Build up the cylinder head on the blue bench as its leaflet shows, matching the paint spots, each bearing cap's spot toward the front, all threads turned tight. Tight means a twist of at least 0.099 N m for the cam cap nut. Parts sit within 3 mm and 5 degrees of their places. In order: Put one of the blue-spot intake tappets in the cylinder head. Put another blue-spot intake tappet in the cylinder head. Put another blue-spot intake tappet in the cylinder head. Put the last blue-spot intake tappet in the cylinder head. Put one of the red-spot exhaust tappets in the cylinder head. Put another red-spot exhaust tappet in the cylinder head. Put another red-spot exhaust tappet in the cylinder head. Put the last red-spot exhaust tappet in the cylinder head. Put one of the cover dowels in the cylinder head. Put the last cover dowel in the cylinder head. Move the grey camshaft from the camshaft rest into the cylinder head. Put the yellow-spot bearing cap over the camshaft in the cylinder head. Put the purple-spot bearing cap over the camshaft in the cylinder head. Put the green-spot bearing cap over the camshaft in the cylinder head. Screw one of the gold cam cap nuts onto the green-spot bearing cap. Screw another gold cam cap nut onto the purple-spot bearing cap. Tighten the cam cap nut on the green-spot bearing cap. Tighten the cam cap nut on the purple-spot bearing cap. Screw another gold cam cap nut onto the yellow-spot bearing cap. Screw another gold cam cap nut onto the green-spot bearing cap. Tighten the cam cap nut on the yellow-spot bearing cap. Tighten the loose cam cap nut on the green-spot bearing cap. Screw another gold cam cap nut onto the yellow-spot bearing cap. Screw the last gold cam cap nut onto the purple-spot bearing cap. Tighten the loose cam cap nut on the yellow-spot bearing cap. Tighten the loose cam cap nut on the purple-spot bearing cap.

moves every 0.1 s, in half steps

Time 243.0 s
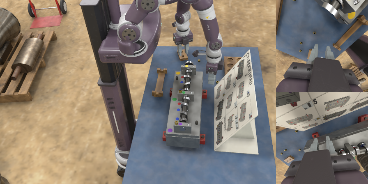C544 R561755525500600499470499404027e533633527 L533760590499600500405499470027e531631590

R517514545500426500500 L518538560501428498500e549540535
R515514544500426500500e519516528 L519538562501428498500e526522523
R517514545501428498500 L525538563501428498500e548540555
R518516548501428498500 L532540564498428499500e559542563
R519520549500426500500 L536542569500426500500
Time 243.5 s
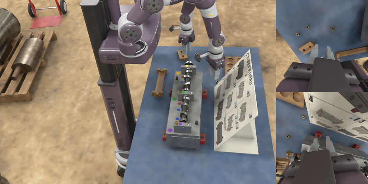C544 R566760538500600499540499408027e537638536 L540771608499600499447499415027e545643605

R521520550500426500500 L543544573503428499500
R521522554500426500500 L547550573503436499500
R521526559502426501500 L551552570501444498500
R526532566502428501500 L550548563501462498500
R529536570501436498500 L544542553503482499500
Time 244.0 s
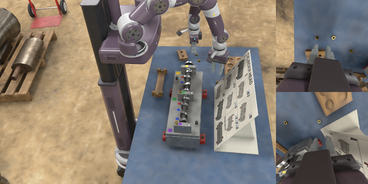C544 R573768554499600499590500456027e541648547 L553785627499600499494499400027e554656626

R524544561501458498500 L533534536504494497500
R519552546501482498500 L519524519
R509564525 L508512506
R502570508
R499558497
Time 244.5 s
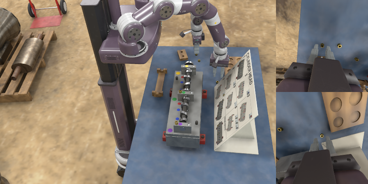C544 R577785563499600499595500469027e543665554 L557790631500600500495500400027e556662631

R497538496 L498498499500500500500
R497518496
hold
hold
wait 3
L499498497
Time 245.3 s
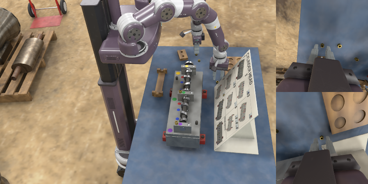C544 R577789563500600500595500468027e544670554 L557790631500600500496500400027e556662631

R497500496 L498498495
hold
R497498496
hold
hold
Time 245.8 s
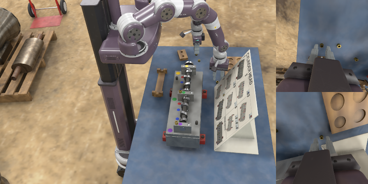C544 R577789563500600500595500468027e544670554 L557790630500600500496500400027e556662631

R496512500 L497510501
R496524500500502500500 L497522501500498500500
R496524498 L500522500
R498518499 L500516500
R498512499 L498512499
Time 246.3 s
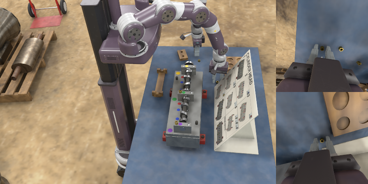C544 R576795563500600499595500468027e544675554 L557795631500600500496500400027e557667631

R498508499 L496508498
R498504499 L499504497
hold
L498498499
R497498496500500500473 L498498499500500500473
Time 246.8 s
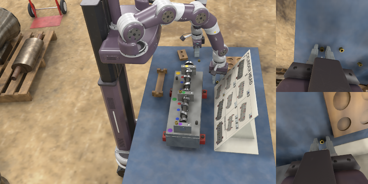C544 R576796563500600499595500468027e544677554 L557796631500600500496500400027e557668631

hold
R498498499
hold
hold
hold
R496474498 L495474493
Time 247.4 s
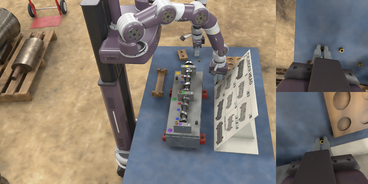C544 R576795563500600499595500468012e544677554 L557795631500600500496500400012e557668631

R496446498 L491450484500498500500
R496420498 L482438461500486500500
R496408495 L473434436500474500500
R497414485 L469432422500460500500
R497428467502498501500 L466434419499446502500
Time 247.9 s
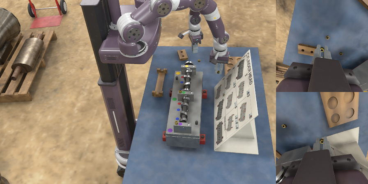C544 R576774561501600500595499468012e542658553 L552778616501600501521501402012e553652618

R497438442500488500500 L466436419497436501500
R493446419499478502500 L466440419497432501500
R485452408499468502500 L468444420497428501500
R477454406497458501500 L469446422497426501500
R469456409497450501500 L470450425499426502500
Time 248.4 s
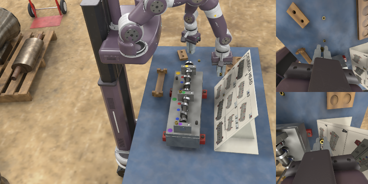C544 R573760538501600500600499497012e539643538 L544762594501600500577500436012e541636598

R461458411497444501500 L470452425499426502500
R449460416497438501500 L468452424500426500500
R439462422499436502500 L468452420499428502500
R429466428499438502500 L470452412499430502500e443462463
R419470434497440501500 L469454409500434500500e431468477
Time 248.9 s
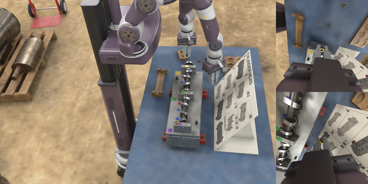C544 R558750516501600501585499552012e531630523 L535750571500600500600500499012e527625583

R411474446497448501500 L470462416501448498500e441480478
R407478457499456502500 L469478427498464499500e460492472
R414484466499468502500 L477496445497480501500e479504475
R425492474499480502500 L487506466499492502500e490510481
R444500486499490502500 L495504484e497506489
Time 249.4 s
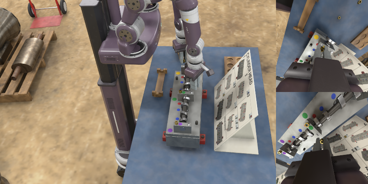C544 R536746506501600501565499576012e519621514 L529747556500600501597500522012e517623577

R464506495499496502500 L497500496e499500497
R482506500 Le500500500
R493500501
hold
hold
hold
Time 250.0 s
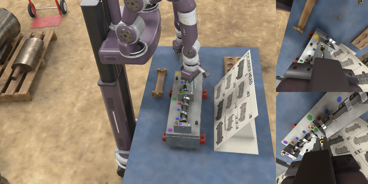C544 R532747505500600500565500576012e518621512 L529747555500600500597500523012e517624576

hold
R500498504 L500498504
R499498506 L499498506
hold
R498498504
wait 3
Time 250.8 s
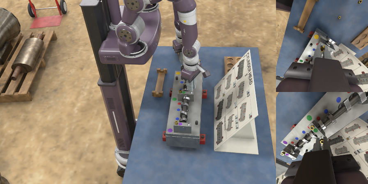C544 R533747506500600500565500576012e518622512 L529747556500600500597500523012e517624576

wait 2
R498500504 L498502504
R498504504 L497506501
R499508502 L497508501
R499510502 L497510501
R497508501 L497510501
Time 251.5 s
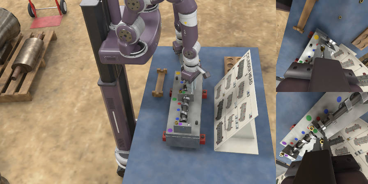C544 R533749506500600500565500576012e519623512 L529749556500600500597500522012e518625575

R496508503 L497510501
R498508504 L496510503
R499508502 L496510503
R499508502 L499508502
R498506504 L499504502
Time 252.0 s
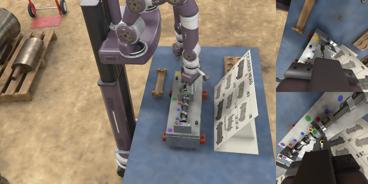C544 R533752506500600500565500576012e521626511 L529752556500600500597500523012e518628574

R496498503 L497498501
hold
hold
hold
hold
hold
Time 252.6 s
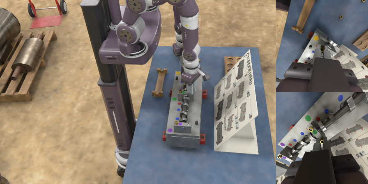C544 R533752506500600500565500576012e521625511 L529752556500600500597500522012e518628574

R498500504500550500500e496504503 L497500501498550499500
R498502504500600500500 L497502501498598499500
R498502504500616500500e502504501 L497502501500616500500e502504496
R498502504500618500500 L497502501500618500500
R498502504502618501500 L496502503500618500500
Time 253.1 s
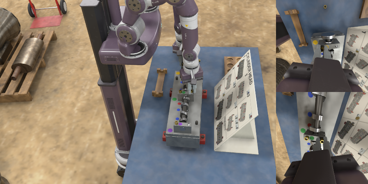C544 R533752506501600500600499505012e520626511 L529752556501600500583499445012e518628574

R498502504502618501500 L496502503502618501500
R498502504500618500500 L496502503502618501500
R498502504500618500500 L496502503500618500500
R498502504502618501500 L496502503500618500500
R498502504502618501500e500504500 L496502503502618501500
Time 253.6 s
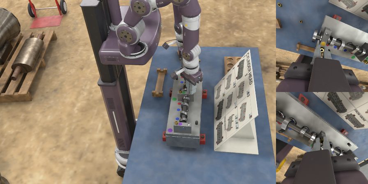C544 R533752506500600500548499412012e524625510 L529752556501600499487499401012e519627573

R499502502502618501500e501504498 L496502503502618501500
R499502502502618501500e500504500 L496502503502618501500
R499502502502618501500 L495502504502618501500
R499502502500618500500 L495502504500618500500
R499502502501618498500 L497502505501618498500
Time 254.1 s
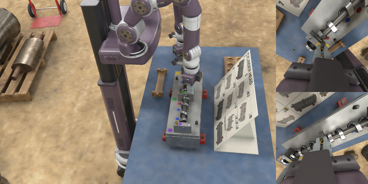C544 R533752506500600500451500413012e524625510 L529752555500600499409500459012e519627573

R499502502501618498500 L497502505501620498500
R499502502500618500500 L497502505502618501500
R499502502502618501500 L498502504502618501500
R499502502501616498500 L498502504501618498500
R499502502501618498500 L498502504501618498500
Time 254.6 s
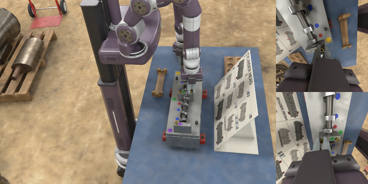C544 R533752506500600500401500517012e524625510 L529752555500600500431500572012e519627573

R497502501500618500500 L498502504501618498500
R497502501500614500500 L498502504500614500500e498502504
R497502501500598500500 L498502504500596500500
R497502501500576500500 L498502504500576500500
R497502501500552500500 L498502504500552500500
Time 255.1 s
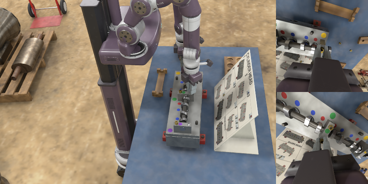C544 R533752506500600500457500591012e524625510 L529752556500600500519500598012e519628573

R497502501500532500510 L498502504501530498510
R497502501500516500500 L498502504500514500500
hold
hold
R498496504500492500500 L499498502500492500500
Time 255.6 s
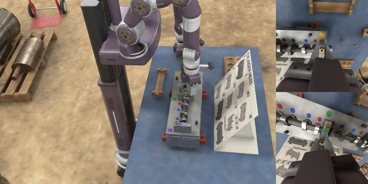C544 R533753506500600500471500596022e524626510 L529753556500600500533500594022e519628573

R498496504500450500500 L499498502500450500500
R498498504500406500500 L499498502500406500500
R499498502498388499500 L498498504500388500500
R499498502498384499500 L496498503500384500500
R498498504500384500500 L496500503500382500500
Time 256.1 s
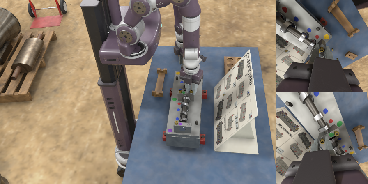C544 R533752506500600500410501544022e524625510 L529753556500600500453500588022e519628573

R498498504500384500500 L499500502500382500500
R497500501500384500500 L499498502500384500500
R497500501497386501500 L499498502500384500500
R498498504497386501500 L499498502500384500500
R498498504500384500500 L499498502500384500500
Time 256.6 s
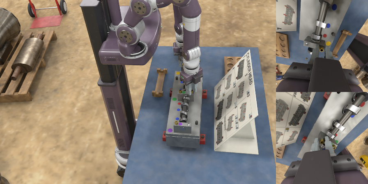C544 R533752506500600500421500438022e524625510 L529753556500600500400500496022e519628573

R498498504500384500500 L498498504500382500500
R496498503498386499500 L496498503500382500500
R499498502498386499500 L499498502500384500500
R499498502500384500500e508500498 L499498502500384500500
R498498504499384502500e510500494 L498500504498384499500e498502504
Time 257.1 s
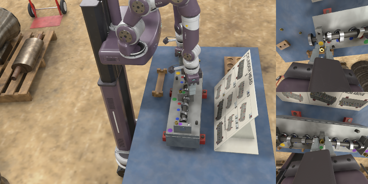C544 R533752506500600500522500402022e523625510 L529752556500600500460500408022e519628573

R498500504500384500500 L498500504498384499500
R498500504498386499500 L498498504500382500500
R499496502498386499500 L497496501500382500500
R497496501500384500500 L497498501498384499500
R497496501500384500500 L498498504498384499500
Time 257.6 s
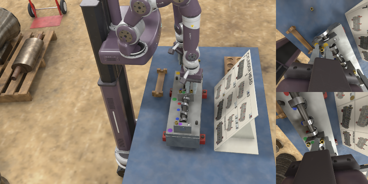C544 R533752506500600500594500466022e524625510 L529752556500600500556500417022e518628573

R499498502498386499500 L499500502500384500500
R499498502498388499500 L499498502500386500500
R498496504500400500500 L498498504498400499500
R498498504500420500484 L498498504498420499484
R499500502498456499500 L499498502500454500500
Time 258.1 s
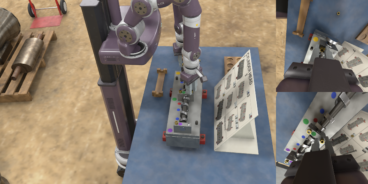C544 R533752506500600501573500569014e524625510 L529752556500600500599500512013e519628574

R499498502
R499498502500500500500
hold
hold
R499498502500546500500 L496498503500550500500
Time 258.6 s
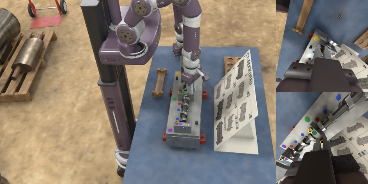C544 R533752506500600500569500573012e524625510 L529752556500600500598500519012e519628574

R499498502500590500500 L496498503500600500500
R499498502500604500500 L496498503500616500500
R499498502500604500500 L496498503500616500500
R499498502500604500500 L496498503500616500500
R499498502500606500500 L496498503500618500500
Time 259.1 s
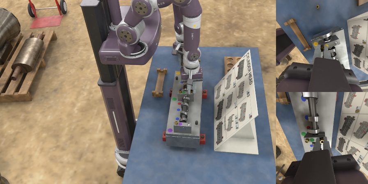C544 R533752506500600500599500488012e525625510 L529752556500600500566500425012e518628574

R499498502500606500500 L496498503500618500500
R499498502498606499500 L496498503502616501500
R499498502498604499500 L496498503502616501500
R499498502501604498500 L496500503500618500500
R499498502501606498500 L496500503500618500500
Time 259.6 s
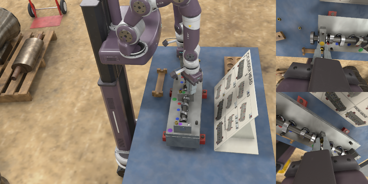C544 R533752506500600500542500409012e524625510 L529752555500600500460500408012e519628574

R499498502500604500500 L496500503502616501500
R499498502500602500500 L496500503500616500500
R498498504500604500500 L496500503500618500500
R498498504501604498500 L498500504501618498500
R498498504501604498500 L498500504501616498500
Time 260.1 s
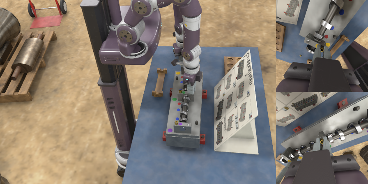C544 R533752506500600500445500416012e524625510 L529752555500600500400500496012e519628573

R498498504500604500500 L498500504500616500500
R498498504502602501500 L498500504502618501500
R498498504503602499500 L498500504501618498500
R498498504501604498500 L498500504500616500500
R498498504500604500500 L498498504500616500500
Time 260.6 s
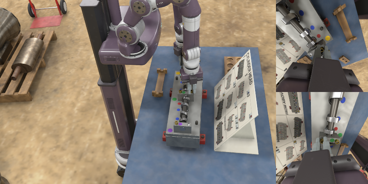C544 R533752506500600500400500502012e524625510 L529752555500600500453500588012e519628573

R498498504500600500500 L498498504500612500500
R498498504500584500500 L498498504500592500500
R498498504500564500500 L498498504500568500500
R498498504501542498500 L498498504500544500500
R498498504501524498510 L498498504500526500510
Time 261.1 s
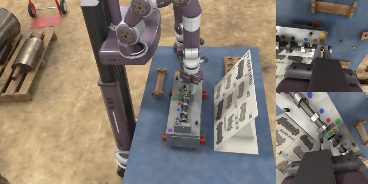C544 R533752506500600500426500567012e524625510 L529753556500600500528500596012e519628573

R498498504500510500500
R499498502
hold
R499498502500492500500 L499500502498492499500
R499498502500450500500 L497500501498452499500
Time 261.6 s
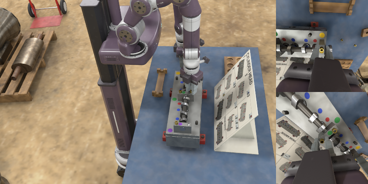C544 R533752506500600500428500569022e524625510 L529753556500600500531500595022e519628573

R499498502500406500500 L497498501500406500500
R499498502500386500500 L499498502500386500500
R496498503498384499500 L499498502500384500500
R496500503498384499500 L499498502500384500500
R498498504500384500500 L498498504500382500500
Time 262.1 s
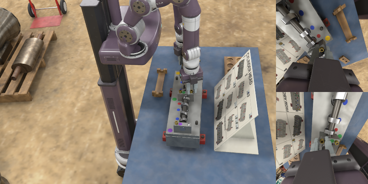C544 R533752506500600500404500473022e524625510 L529753556500600500435500576022e519628573

R499498502500384500500 L498498504500382500500
R499498502498386499500 L499498502500384500500
R498498504497386501500 L499500502500384500500
R496498503499384502500 L499500502498384499500
R498500504500384500500 L499498502498384499500
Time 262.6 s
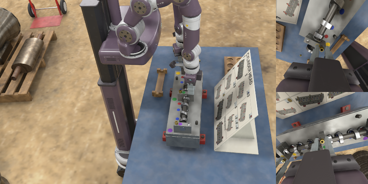C544 R533752506500600500482500402022e524625510 L529753556500600500403500474022e519628573

R498500504500386500500e491504504 L496498503500382500500e501498498
R496498503498384499500 L496498503500382500500
R497498501500384500500 L498498504500384500500
R499498502500386500500 L499498502500384500500
R501498503500386500500 L499500502500382500500
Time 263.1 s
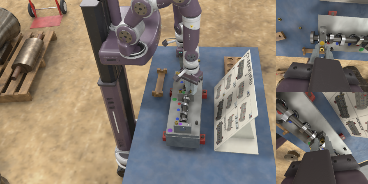C544 R532752506500600500581500441022e525625510 L529752556500600500481500402022e519628573

R499498502498384499500 L498500504498384499500
R499498502498384499500 L496498503498384499500
R496496503498386499500 L496498503498384499500
R499496502500386500500 L499498502498384499500
R499498502500384500500 L499498502500382500500
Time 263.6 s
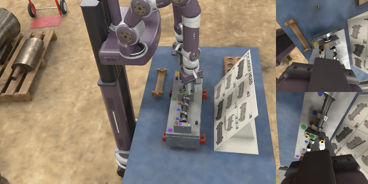C544 R533752506500600500588500547022e524625510 L529752556501600500580499440022e519628573

R499500502498386499500 L499500502499386502500
R499498502498402499500 L499500502498400499500
R498496504500422500484 L498498504498420499484
R498498504500456500500 L496498503500454500500
hold
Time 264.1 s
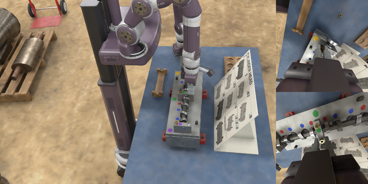C544 R533752506500600500526500597022e524625510 L529753556500600500598500518012e519628573

R497498501500500500500
hold
hold
hold
hold
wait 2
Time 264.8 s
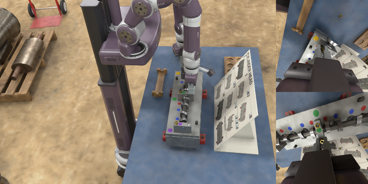C544 R533752506500600500526500597012e524625510 L529753556500600500598500519012e519628573

R495500502
hold
hold
R494500503500546500500 L498498504500550500500
R494500503500592500500 L498498504500600500500
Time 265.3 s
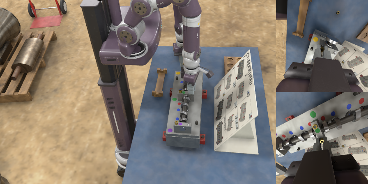C544 R533752506501600500548499588012e524625510 L529753556500600500600500492012e519628573

R494500503500606500500 L498498504500616500500
R494500503499608502500 L496498503500616500500
R495500504502610501500 L496498503500616500500
R495500504502608501500 L496498503500616500500
R495500504500608500500 L496498503500616500500
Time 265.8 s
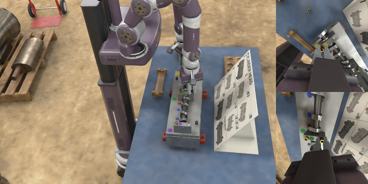C544 R533752506500600500600500504012e524625510 L529753556500600500537500407012e519628574

R495500504500608500500 L496498503500616500500
R495500504502608501500 L496498503500618500500
R496500503502608501500 L496498503501618498500
R496500503500608500500 L496498503501616498500
R498500504500606500500 L496498503502616501500
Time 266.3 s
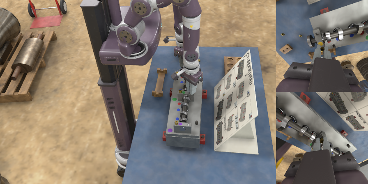C544 R532752506500600500553500415012e524625510 L529753556501600499432500427012e518628573

R498500504501606498500 L496498503502616501500
R498500504501606498500 L496498503502616501500
R498500504500606500500 L498498504500618500500
R499500502500606500500 L498498504500618500500
R497500501500606500500 L498498504500616500500
